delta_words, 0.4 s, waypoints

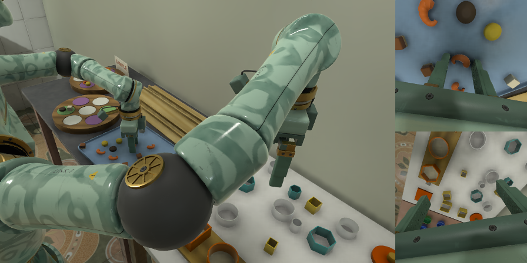R 158 339 391, 0 100 0, 13 0 99, 110. L -188 614 742, 0 100 0, -3 0 100, 38. Base. Camera 634, 3 59 81, 100 -5 0

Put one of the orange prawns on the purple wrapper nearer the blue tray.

R right 0 L down 1 tipaway 0 close 3 B500500500
